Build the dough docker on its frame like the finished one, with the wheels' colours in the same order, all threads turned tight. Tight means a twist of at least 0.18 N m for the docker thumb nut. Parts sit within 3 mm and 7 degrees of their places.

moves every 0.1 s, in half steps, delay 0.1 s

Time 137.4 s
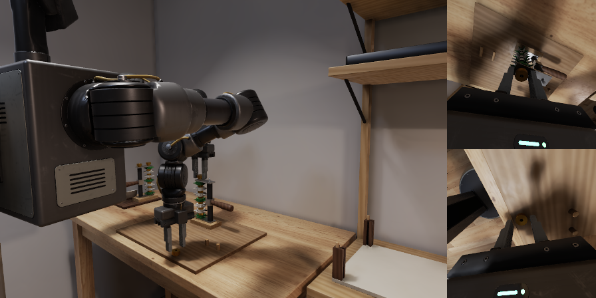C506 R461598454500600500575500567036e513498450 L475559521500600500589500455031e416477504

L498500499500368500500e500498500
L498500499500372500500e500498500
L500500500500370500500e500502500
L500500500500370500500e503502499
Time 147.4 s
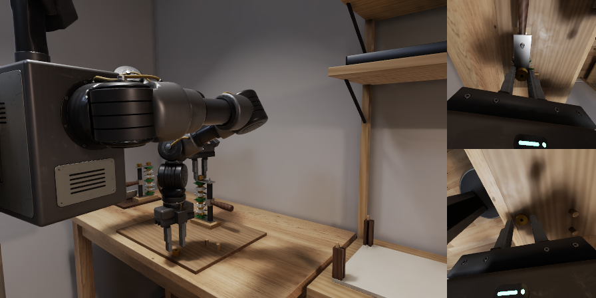C506 R461598455500600500575500567036e513498450 L475560521500600500412500452025e416471502

L501500498500440500500
L500500500500382500500
L499500502500370500500
L499500502500368500500
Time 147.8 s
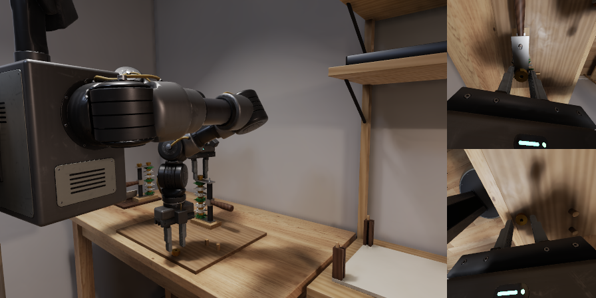C506 R461598454500600500575500567036e513498450 L475560521500600500421500438031e416473503

L498500499500370500500
L498498499500368500500e501508503
L499500497500370500500e500500500
L500498500500370500500e501494496
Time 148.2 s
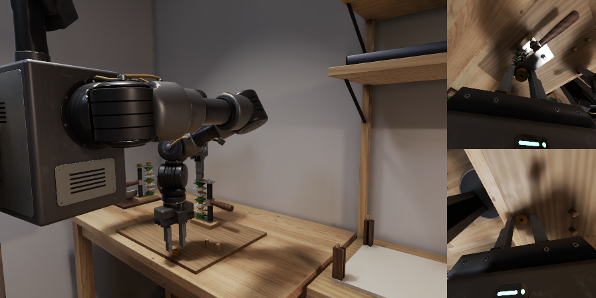C506 R461598455500600500575500567036e513498450 L475560521500600500499500400031e416478504

L501500498500372500500e501500498
L500498500500370500500e500500500
L501500498500368500500e500500500
L499500502500368500500e500500500
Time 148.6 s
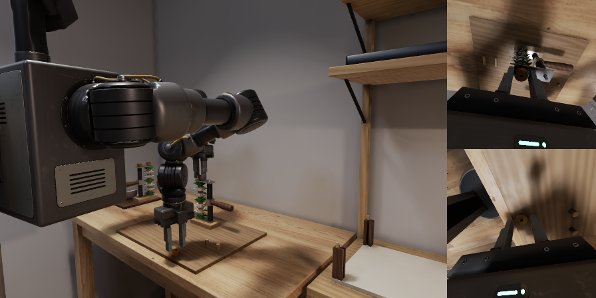C506 R461598454500600500575500567036e513498450 L475559521500600500577500436031e416477504

L500500500500368500500e500500500
L500500500500370500500e500500500
L498500499500370500500e500498500
L498500499500370500500e500500500
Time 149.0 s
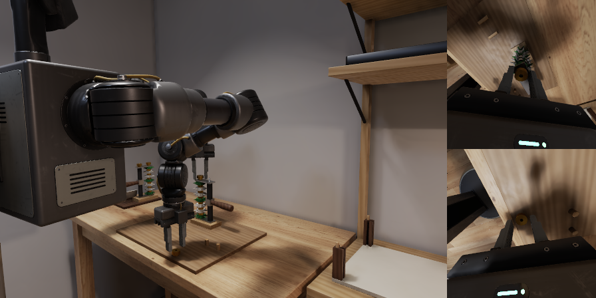C506 R461598455500600500575500567036e513498450 L475560521500600500598500522031e416477504

L500500500500370500500e500502500
L500500500500370500500e500500500
L500500500500370500500e501496498
L500500500500370500500e500500500
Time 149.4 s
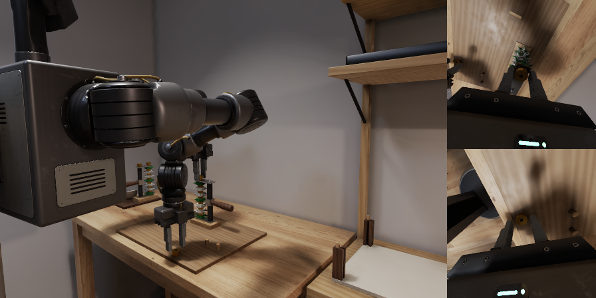C506 R461597455500600500575500567036e513498450 L475560521500600500545500589031e416477504

L501500498500368500500e500502500
L499500497500370500500e500500500
L498500499500370500500
L500498500500370500500e502510501
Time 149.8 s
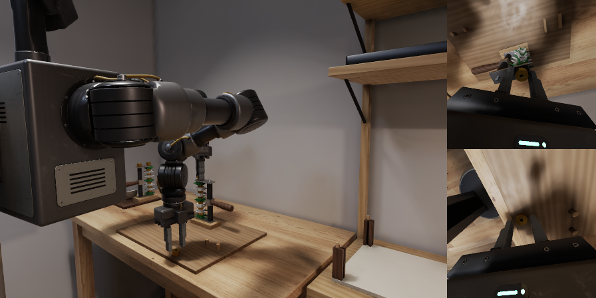C506 R461598455500600500575500567036e513498450 L475560521500600500458500591031e416477504

L499500502500376500500
L500500500500420500500
hold
L500498500500494500500
